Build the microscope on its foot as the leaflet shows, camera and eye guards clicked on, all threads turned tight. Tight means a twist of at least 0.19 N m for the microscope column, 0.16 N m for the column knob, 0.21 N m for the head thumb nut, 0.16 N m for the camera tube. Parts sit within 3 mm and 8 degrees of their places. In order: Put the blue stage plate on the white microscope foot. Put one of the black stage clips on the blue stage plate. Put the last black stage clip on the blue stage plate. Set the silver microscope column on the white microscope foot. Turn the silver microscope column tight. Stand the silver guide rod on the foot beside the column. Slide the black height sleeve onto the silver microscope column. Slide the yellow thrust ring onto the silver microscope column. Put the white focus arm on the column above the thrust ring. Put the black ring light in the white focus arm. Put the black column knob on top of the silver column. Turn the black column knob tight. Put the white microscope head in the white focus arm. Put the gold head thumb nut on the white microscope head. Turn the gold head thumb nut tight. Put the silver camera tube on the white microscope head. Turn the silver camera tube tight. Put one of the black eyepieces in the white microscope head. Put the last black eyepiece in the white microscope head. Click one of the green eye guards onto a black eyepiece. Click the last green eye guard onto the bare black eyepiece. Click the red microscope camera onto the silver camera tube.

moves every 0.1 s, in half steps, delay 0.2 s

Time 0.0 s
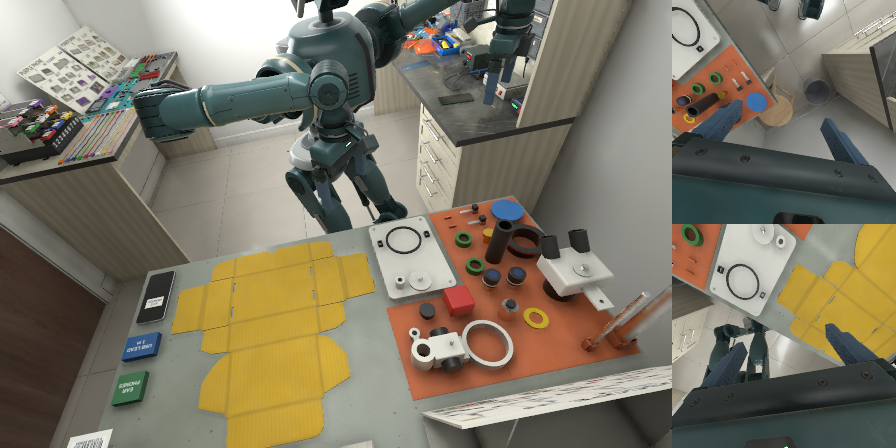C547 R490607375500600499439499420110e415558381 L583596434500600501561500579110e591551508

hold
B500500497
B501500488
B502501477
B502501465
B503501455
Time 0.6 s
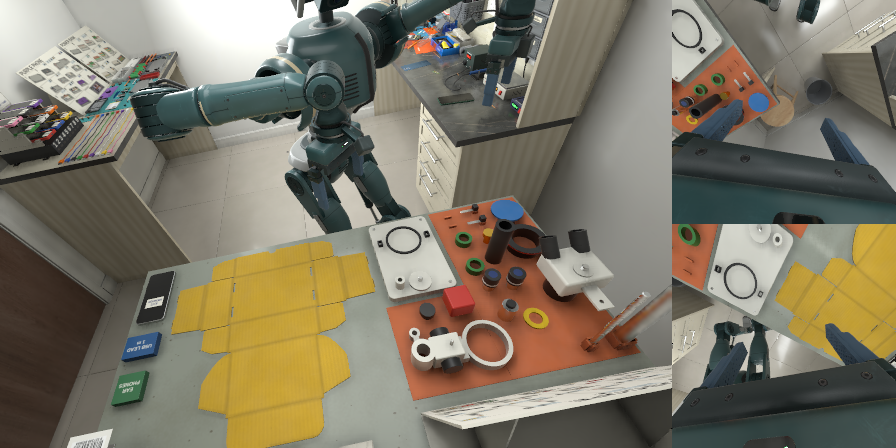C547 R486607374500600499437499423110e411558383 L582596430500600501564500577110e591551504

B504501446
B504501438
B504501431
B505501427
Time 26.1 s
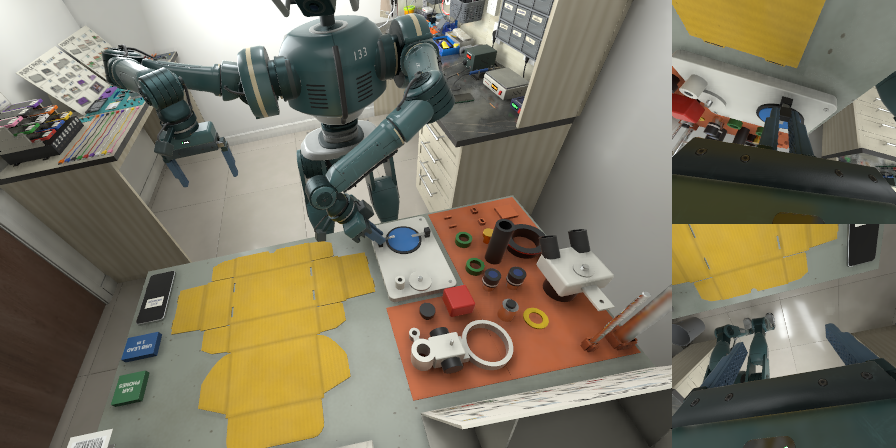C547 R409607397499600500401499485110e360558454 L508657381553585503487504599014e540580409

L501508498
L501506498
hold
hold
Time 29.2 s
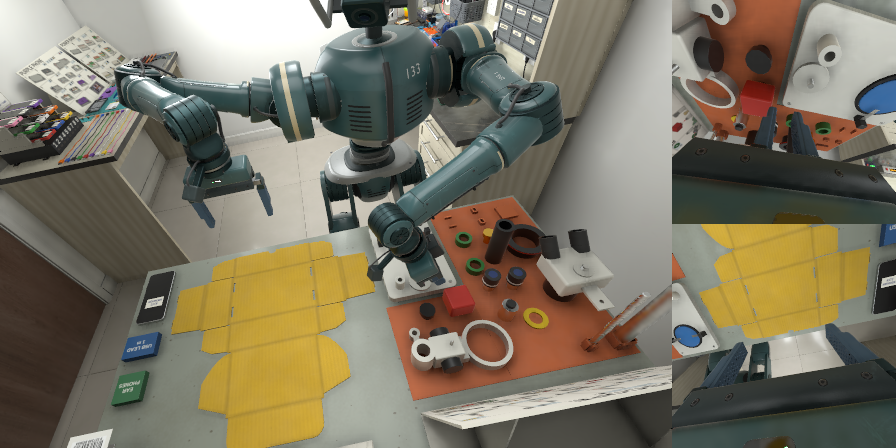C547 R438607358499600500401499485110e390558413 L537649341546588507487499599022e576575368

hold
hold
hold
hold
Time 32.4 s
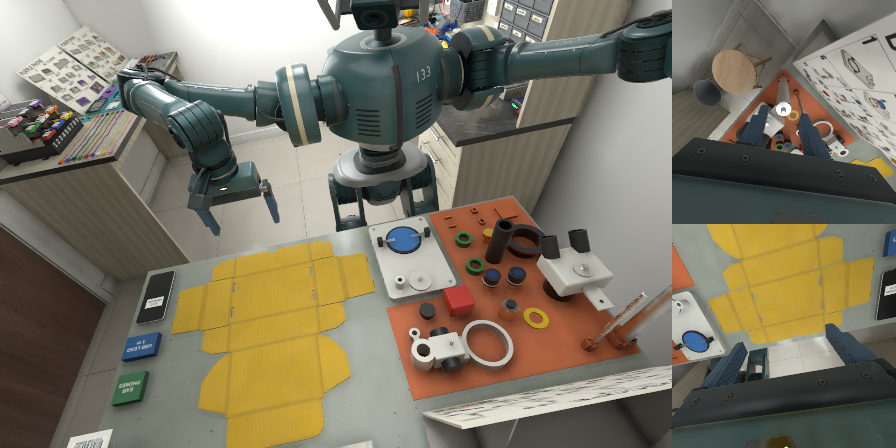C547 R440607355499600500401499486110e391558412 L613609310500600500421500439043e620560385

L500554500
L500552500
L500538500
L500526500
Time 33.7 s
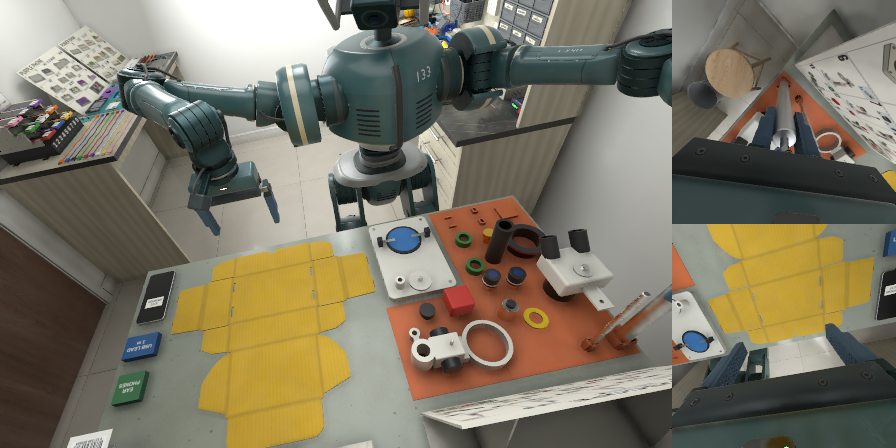C547 R440607355499600500401499486110e391558412 L613622311500600500421500439025e623567385

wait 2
L500476500
L500452500
L500430500500498500500
L499418502500494500500
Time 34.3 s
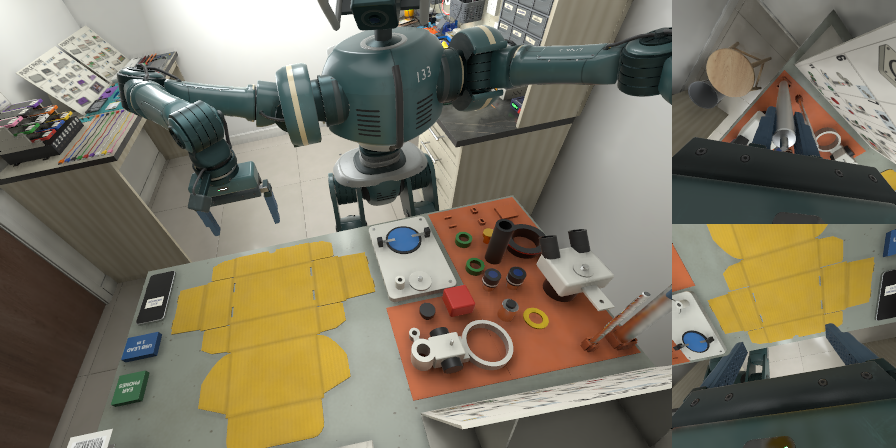C547 R440607355499600500401499486110e391558412 L613618311500600500421500439024e623565385

L493404502498486499500
L484398507498480499500
L457420519500478500500
L431450532500476500500
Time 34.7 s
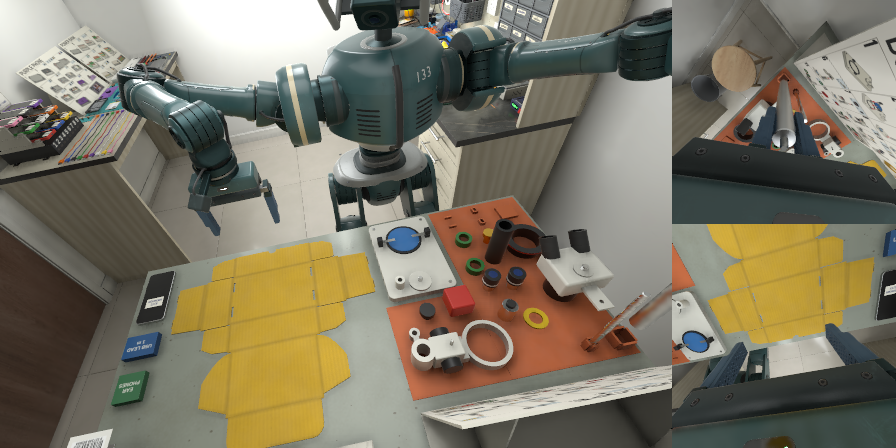C547 R440607355499600500401499486110e391558412 L611598311501600500427501431024e618557385

L407478543500476500500e507470521
L392490549500476500500e504472521
L386498552502478501500e496476512
L383498553502478501500
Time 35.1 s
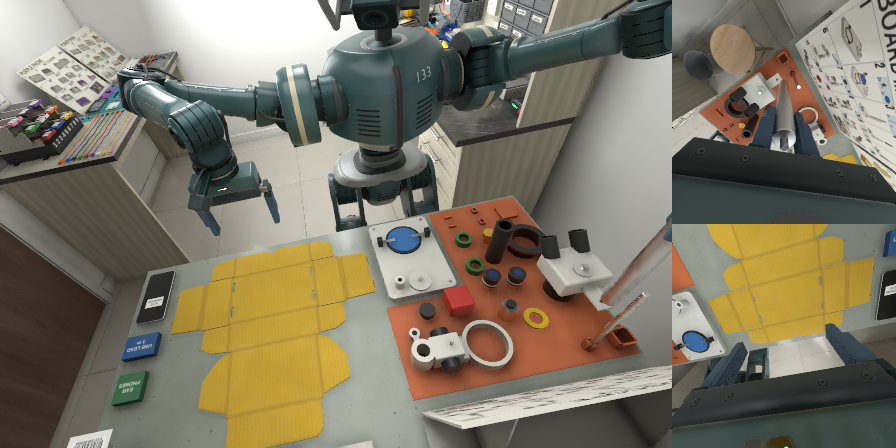C547 R440607355499600500401499486110e391558412 L589592321501600500443501418024e619550389

L386500552500476500500
L383500553500476500500
L386502552502476501500
L388508551502476501500
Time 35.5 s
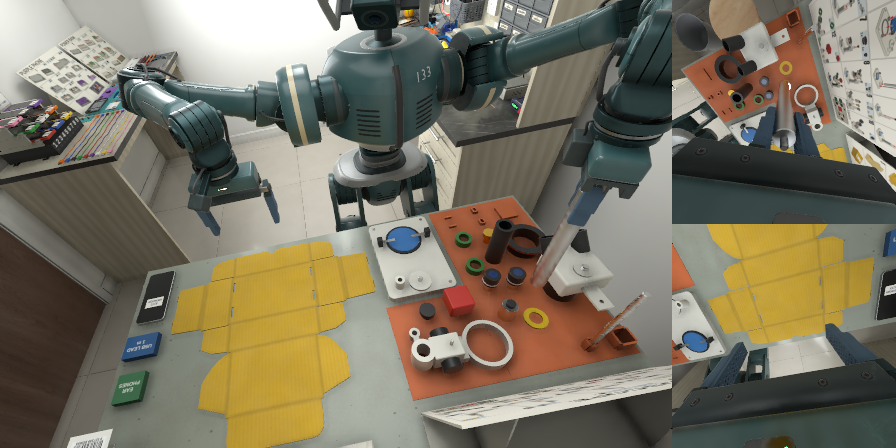C547 R440607355499600500401499486110e391558412 L567592331501600500456501410024e614545389

L392522549500478500500
L396536547500478500500
L403550545500476500500
L411560541500478500500e447494480
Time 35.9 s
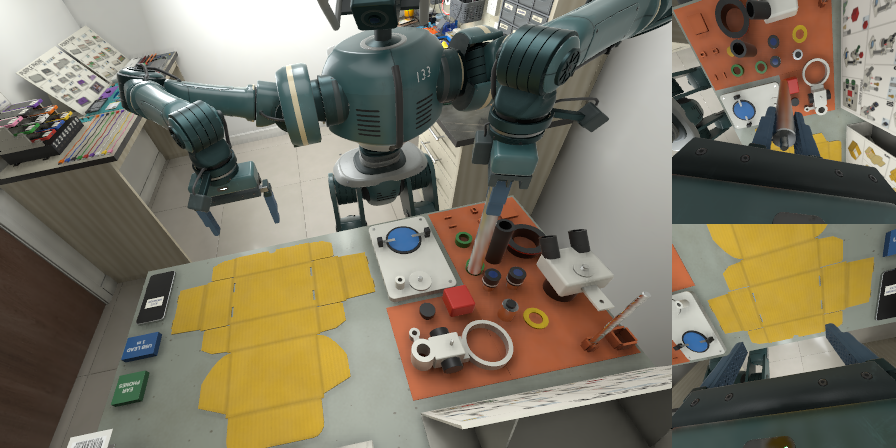C547 R440607355499600500401499486110e391558412 L544597342501600500472501404024e605542386

L428556532499482502500e453498482
L446544523500486503500e463504486
L472532513502492501500
L492522504
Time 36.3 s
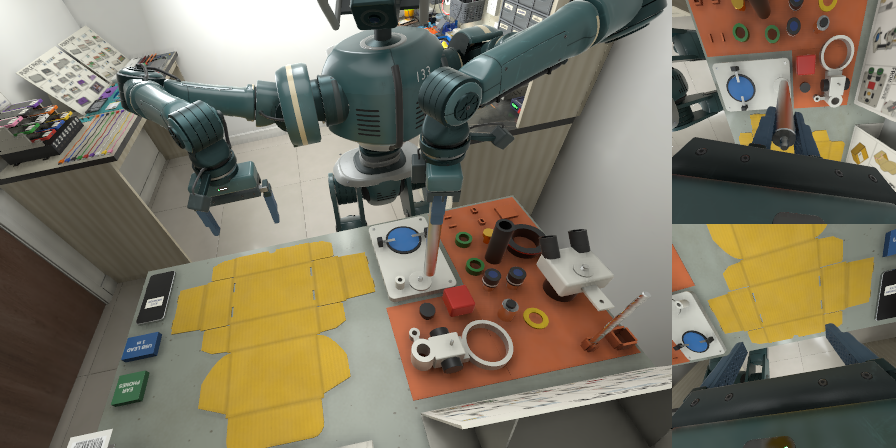C547 R440607355499600500401499486110e391558412 L527610350501600500487500401024e594541382

L500510500
L500502500
hold
hold
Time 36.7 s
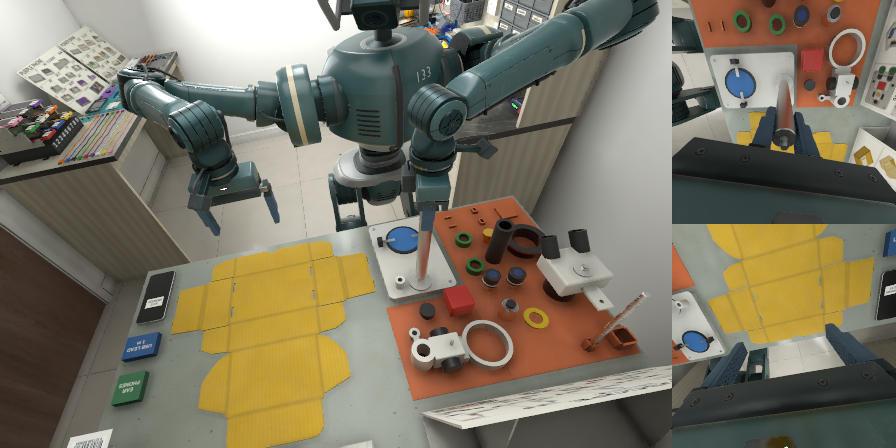C547 R440607355499600500401499486110e391558412 L526612350501600501488501401024e593542381

L498504499
L498510499
L500512497
L500510500
L500510500
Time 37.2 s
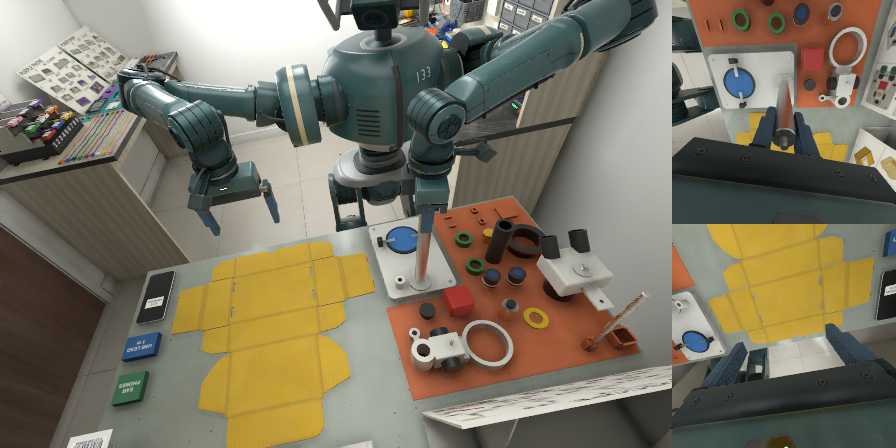C547 R440607355499600500401499486110e391558412 L526614350501600501488501401024e593543380

L500510500
L500506500
hold
hold
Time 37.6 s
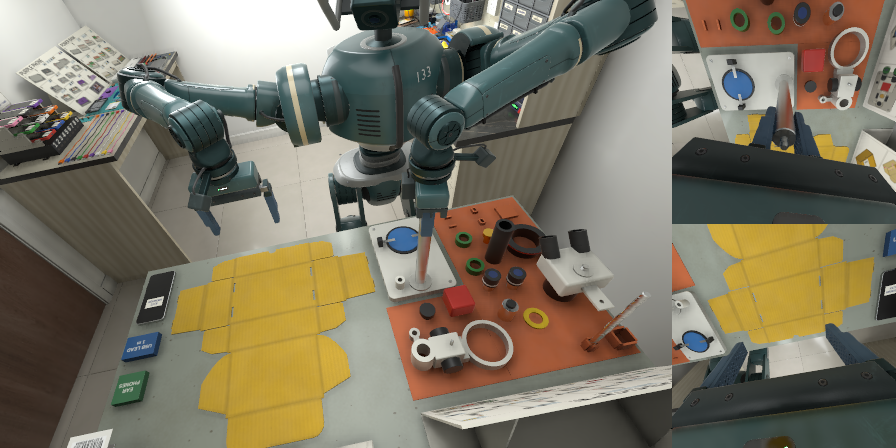C547 R440607355499600500401499486110e391558412 L526616350501600501487501401024e593544380

L498502499500548500500
L498502499500594500500
L500502500500612500500
L500502500500614500500
L498502499500614500500
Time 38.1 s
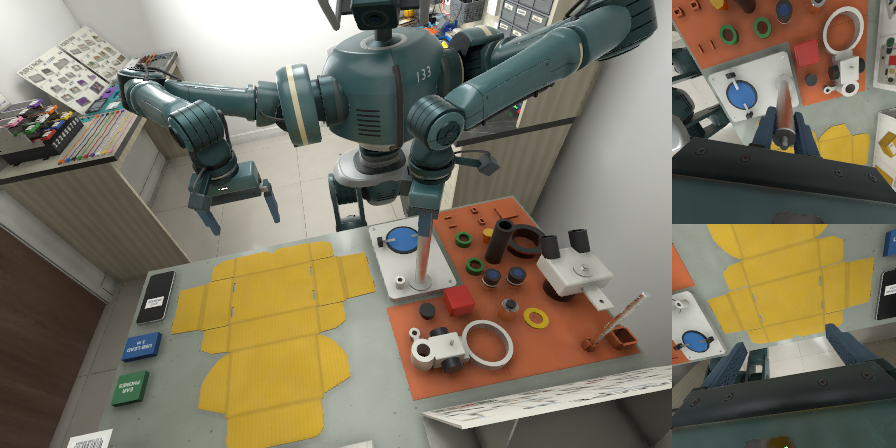C547 R440607355499600500401499486110e391558412 L526616350501600500437501423024e595548378

L498502499501614498500
L498502499501614498500
L498502499501614498500e502520491
L498502499501612498500
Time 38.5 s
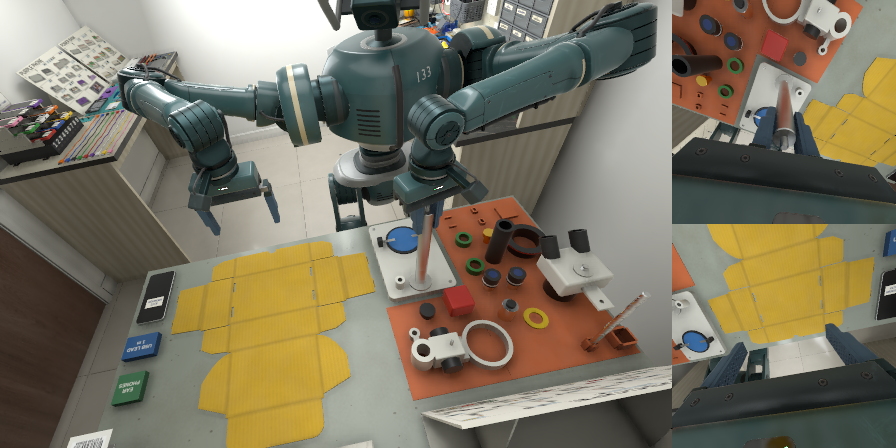C547 R440607355499600500401499486110e391558412 L526616350500600500400500497024e597555375

L498502499501614498500
L498502499501614498500
L498502499501614498500
L498502499501614498500
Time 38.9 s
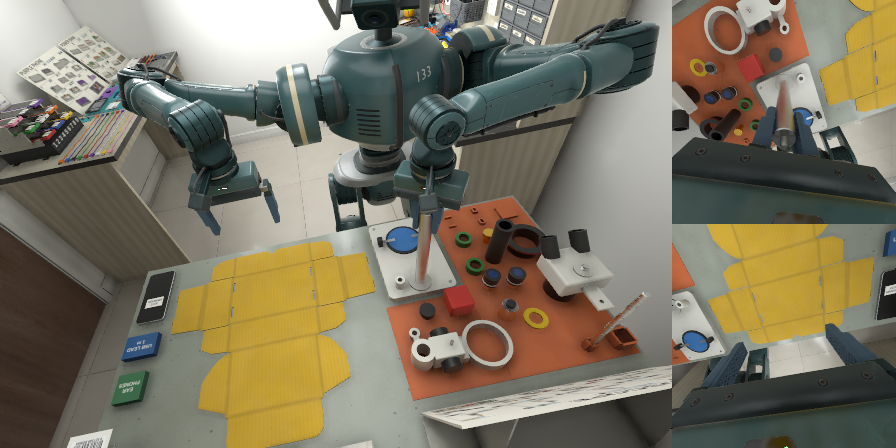C547 R440607355499600500401499486110e391558412 L526616350500600500425500566024e598559374

L498502499501614498500
L498502499500614497500e497514495
L498502499500614497500
L500502500500614497500
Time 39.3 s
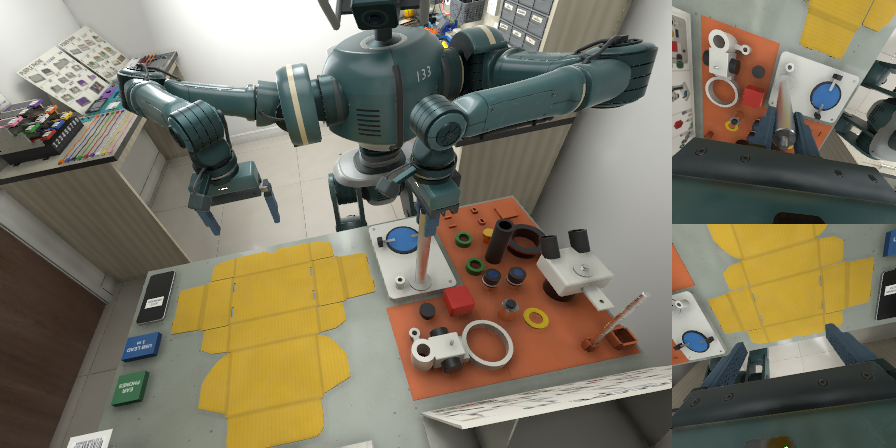C547 R440607355499600500401499486110e391558412 L526616350500600500511500599024e598564372

L500502500500614497500
L500502500500614497500
L500502500500614497500
L500502500500614497500
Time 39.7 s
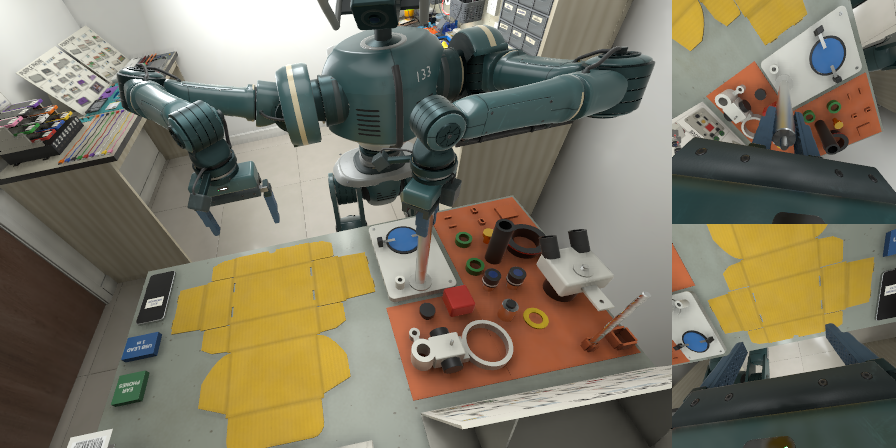C547 R440607355499600500401499486110e391558412 L526616350500600501582500557024e598568371

L500502500500614497500e497508497
L500502500500614497500
L500502500501614498500
L500502500501614498500
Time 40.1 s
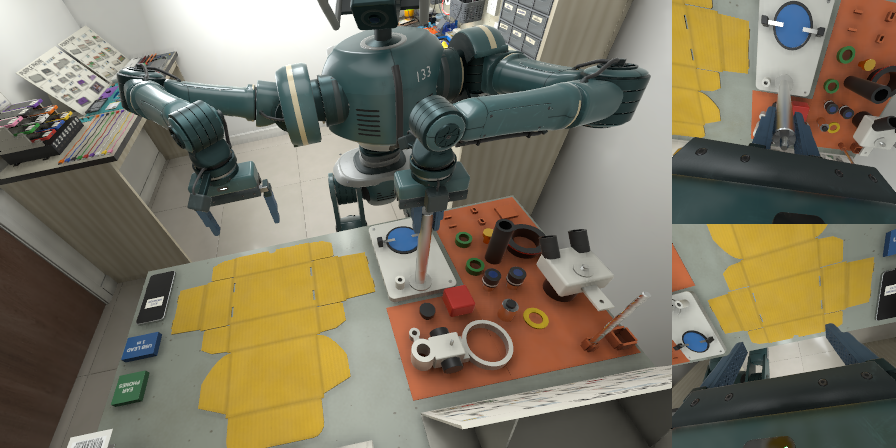C547 R440607355499600500401499486110e391558412 L526616350500600501597500475024e598570371

L500502500500604500500
L503502500500566500500
hold
hold
